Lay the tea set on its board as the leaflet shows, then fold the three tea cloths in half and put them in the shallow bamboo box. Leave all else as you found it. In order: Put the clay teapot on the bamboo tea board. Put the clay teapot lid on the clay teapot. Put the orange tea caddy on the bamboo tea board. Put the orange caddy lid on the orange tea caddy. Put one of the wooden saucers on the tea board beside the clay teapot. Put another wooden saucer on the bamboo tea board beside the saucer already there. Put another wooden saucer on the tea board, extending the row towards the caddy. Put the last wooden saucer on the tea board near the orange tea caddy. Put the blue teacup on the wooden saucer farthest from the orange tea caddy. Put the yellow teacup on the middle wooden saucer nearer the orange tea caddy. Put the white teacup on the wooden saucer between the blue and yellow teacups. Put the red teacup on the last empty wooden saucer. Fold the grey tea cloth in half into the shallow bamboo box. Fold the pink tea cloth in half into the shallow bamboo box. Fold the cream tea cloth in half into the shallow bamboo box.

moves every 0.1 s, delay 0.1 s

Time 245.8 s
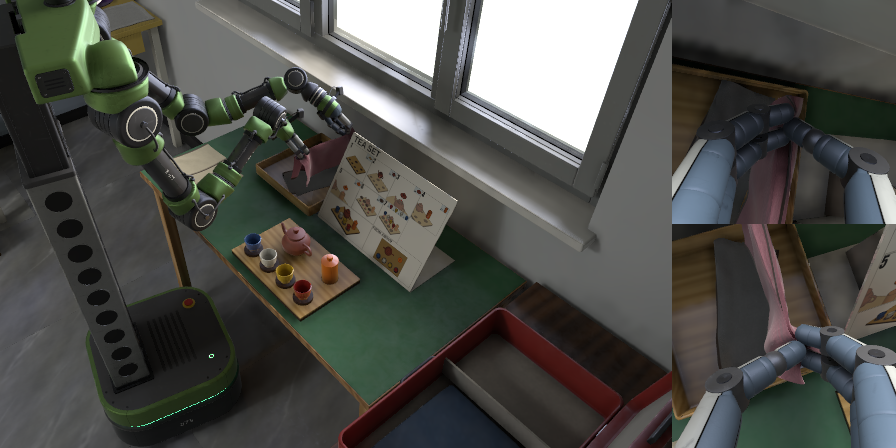C544 R468792635548587514544490411000t500508639i512518646m488519646e398778551 L504792662550586511565471430000t500508641i512499644m488499644e383764643

hold
hold
hold
hold
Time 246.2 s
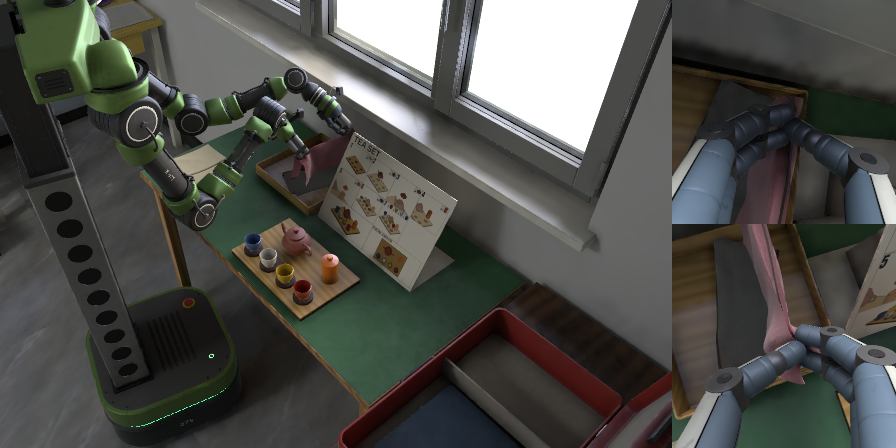C544 R468792635548587514544490411000t500508639i512518646m488519646e398778551 L504792662550586511565471430000t500508641i512499644m488499644e383764643

hold
hold
hold
hold
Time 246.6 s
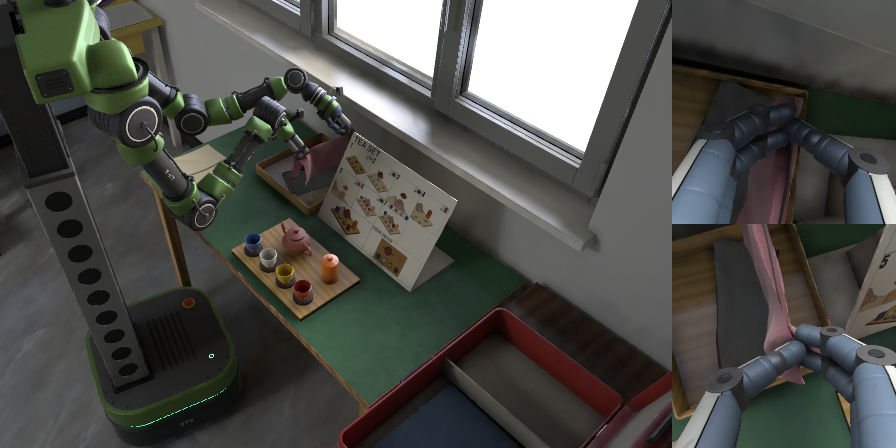C544 R468792635548587514544490411000t500508639i512518646m488519646e398778551 L504792662550586511565471430000t500508641i512499644m488499644e383764643

hold
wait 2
R499505500 L500504500500500499500
R499511500500501499500 L500510500
R499519500499501499500 L499519500500501498500
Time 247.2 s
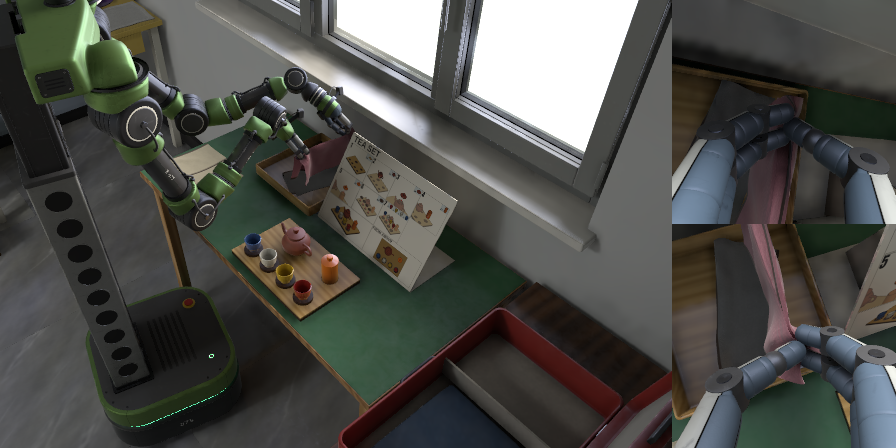C544 R468792635548587514544490411000t500508639i512518646m488519646e398778551 L504792662550586511565471430000t500508641i512499644m488499644e383764643

R499524501499501498500t500513491 L499525500499501498500
R497527503499501498500 L497527502499502498500
R495526506499501498500 L495525505498501498500
R492523509499501498500 L492522509
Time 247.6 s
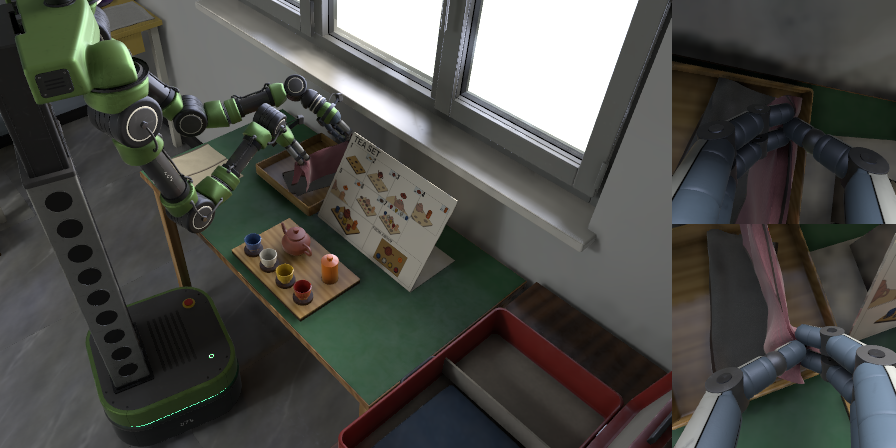C544 R468801636550586512542488410000t500508639i512518646m488519646e396779549 L504801663552585509564469429000t500508641i512499644m488499644e381765643

R490519511499501499500 L489518511498501498500
R488516512499501499500 L488515513
R487513513 L487513514
R487512514 L488512514499501499500
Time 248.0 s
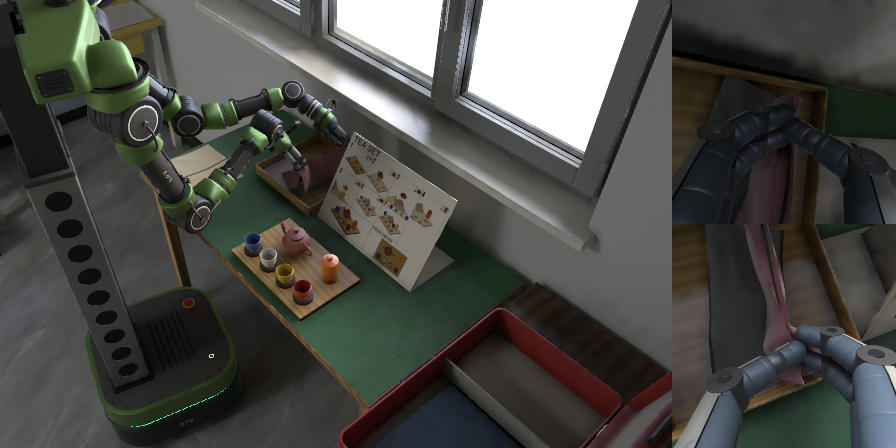C544 R465807639551585510541486410000t500508639i512518646m488519646e395779550 L500807666554584507562466429000t500508641i512499644m488499644e378767645

R487512514499501500500 L488512514499501499500i500515492
R487512514498501500500 L488513514498501500500
R488512514497501501500 L488513514497501500500
R488513514497500501500 L488513514496501501500
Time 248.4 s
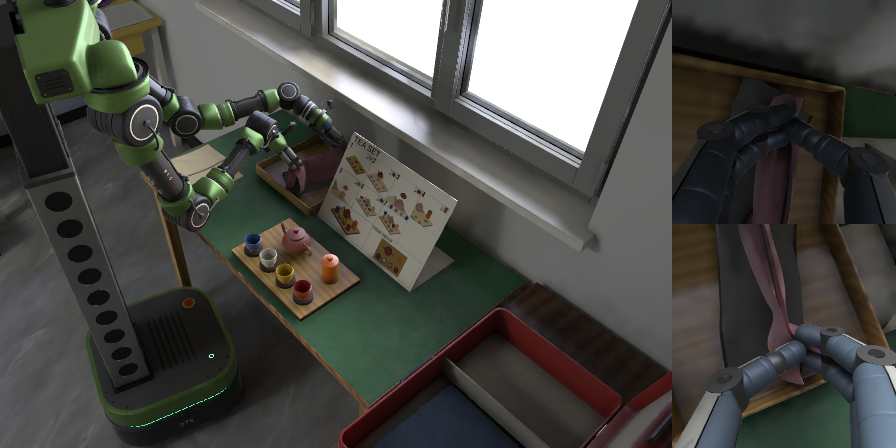C544 R461811644551586509540485410000t500508639i512518646m488519646e394778551 L497810670554584505561465429000t500508641i512499644m488499644e376768646

R488513513497500502500 L488513514496501501500
R488514513497501501500 L489513513496501501500
R488514512497501502500 L488514512496501501500
R489514512497501502500 L489514512496501501500
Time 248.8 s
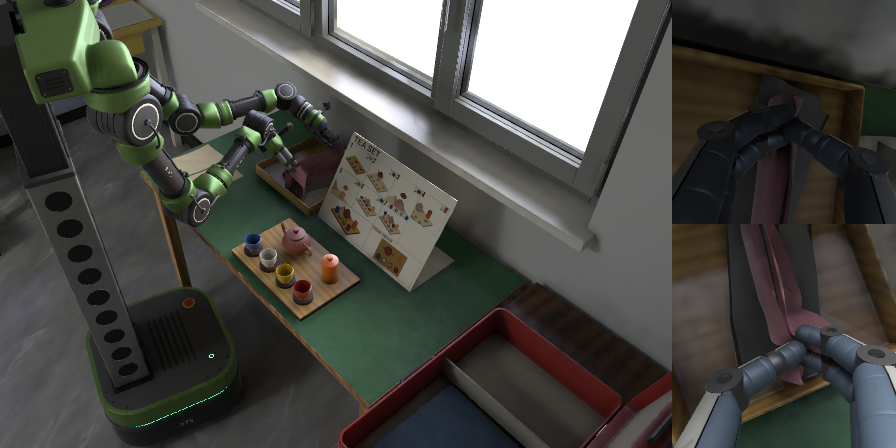C544 R457816649550587505540482410000t500508639i512518646m488519646e395777556 L493816675553585500561462430000t500508641i512499644m488499644e375767649

R489514512496500502500 L489514513495501502500
R489515512496501502500 L489514513495501502500
R489515512496501503500 L489514513495501502500
R489514512496501503500 L490514512495501502500
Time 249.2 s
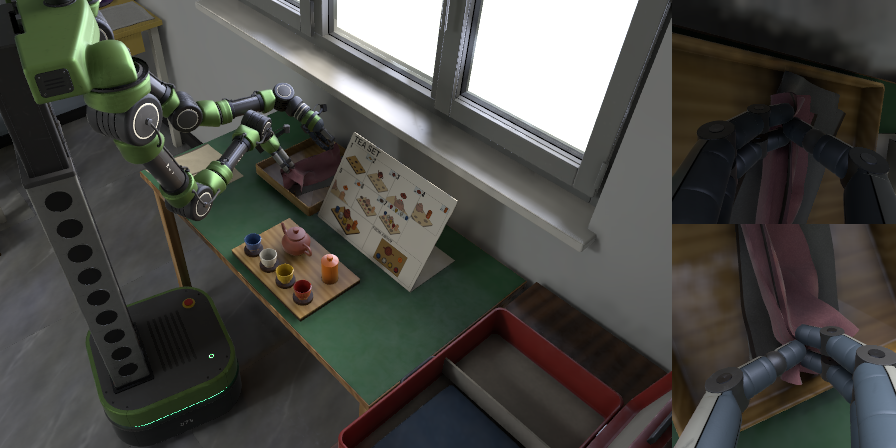C544 R454821653548588501540479411000t500508639i512518646m488519646e395775560 L489821680552585495561459432000t500508641i512499644m488499644e375766653

R490514511496501503500 L490514511495501502500
R492511509496500502500 L492511508496501502500
R494508505 L494507505
R497503502 L497503503
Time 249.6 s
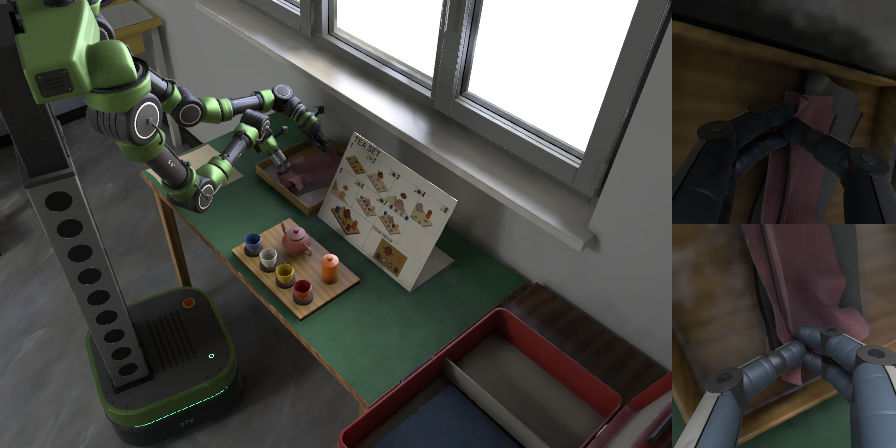C544 R450826656545589496540476411000t500508639i512518646m488519646e396774565 L486825683550586490561457433000t500508641i512499644m488499644e376764656

R498501500 L498501501499500500500
hold
hold
hold
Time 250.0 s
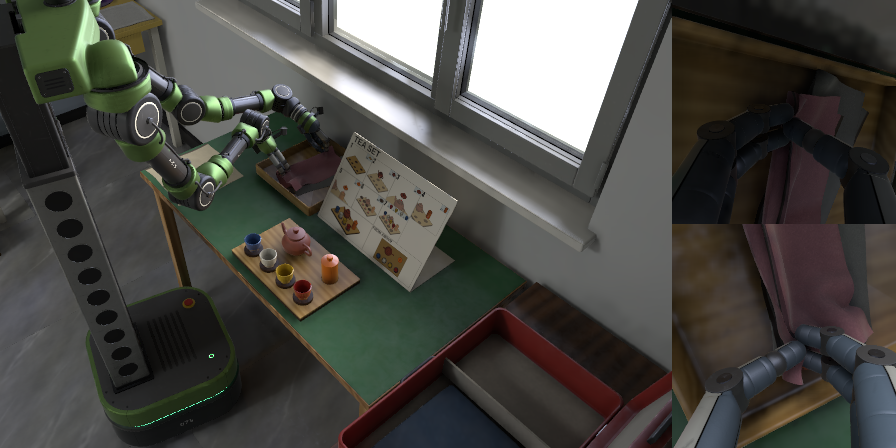C544 R450827657545589495540475412000t500508639i512518646m488519646e396773565 L486826684550586488560456434000t500508641i512499644m488499644e377764657

hold
R499501500 L498500500500500501500
R498502502499501501500 L497502502
R496505504498501502500 L495504504498500502500
R494506506497501502500 L494506505
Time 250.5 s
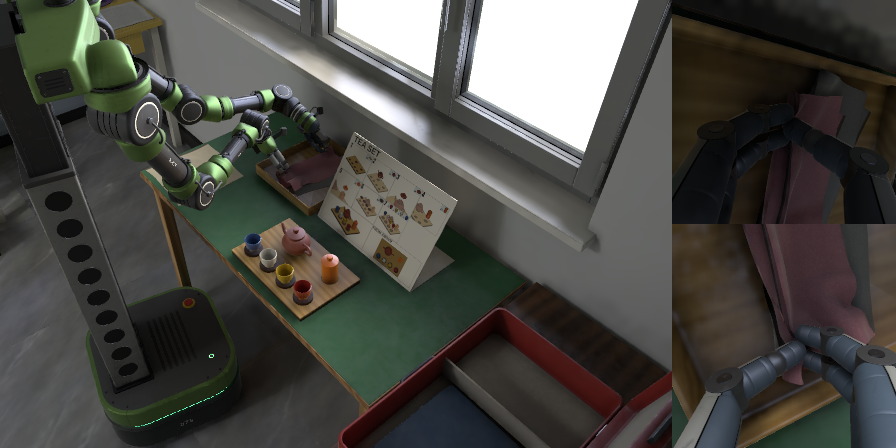C544 R450827658544590494540475412000t500508639i512518646m488519646e396773566 L485827685549586488561456434000t500508641i512499644m488499644e377763657

R493508507497500502500 L493507506497501502500
R494507507498500502500 L494507507497501502500
R495506505498500502500 L495505506
R497504503 L496504503
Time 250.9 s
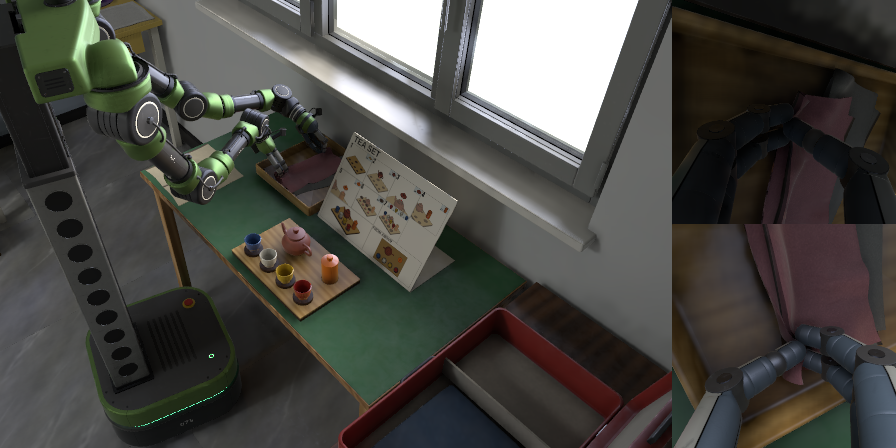C544 R448830660542590491540473412000t500508639i512518646m488519646e397771569 L483829687547587485561455435000t500508641i512499644m488499644e378762659

R498502501 L497501501500500501500
hold
R499499499 L499499499
hold
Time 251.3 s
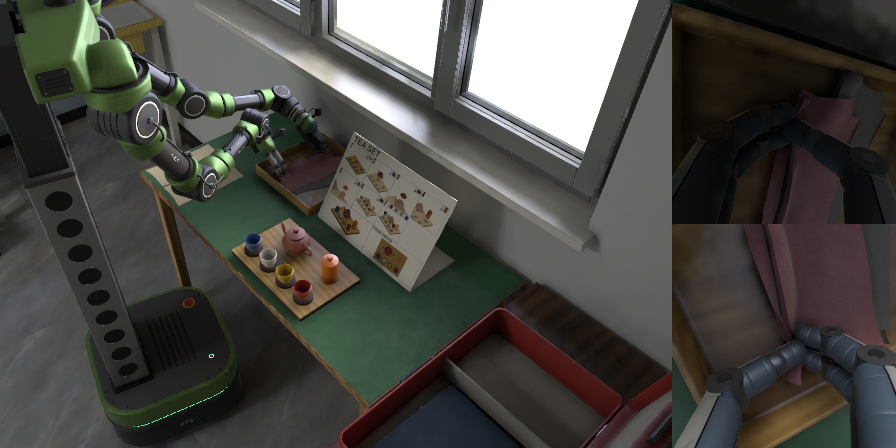C544 R447831660541591491540473413000t500508639i512518646m488519646e397771571 L483830688546587484562456435000t500508641i512499644m488499644e379761661

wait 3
Rt500509494i500486495m500487495 Lt500488495i500512494m500510495
Rt500506497i500489497m500490497 L499498499t500492497i500509496m500508496
R499498499t500504498 Lt500493498i500507497m500506497
Rt500494502i500491498m500491498 L499497499t500498500i500500499m500500499
R499497499t500481505i500496500m500495500 L499496499t500505503i500490501m500490501
R499497499t500478505i500498500m500497500 L499496499t500508504i500487502m500488502
